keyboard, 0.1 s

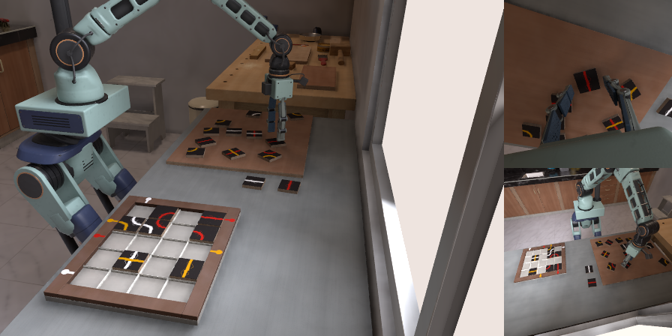R 88 511 1282, -1 100 0, 34 0 -94, 70. Base. Camera 573, 1 45 89, 100 -2 0

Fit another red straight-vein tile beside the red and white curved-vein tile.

> f1 w1
